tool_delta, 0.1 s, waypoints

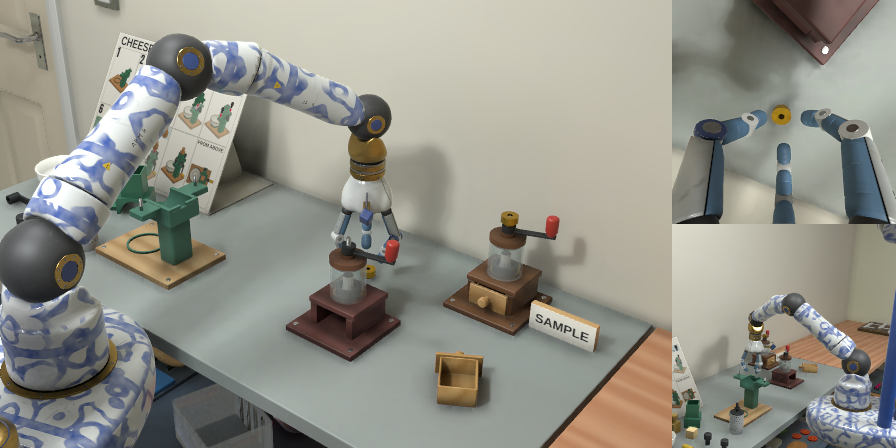R 51 794 1375, 0 100 1, -84 -1 54, 45, tips 0 -31 147, 26 15 146, -26 15 147. Base. Camera 1708, 0 47 88, 100 0 0

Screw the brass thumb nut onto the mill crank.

R500500506500500500499t500500500i500500500m500500500
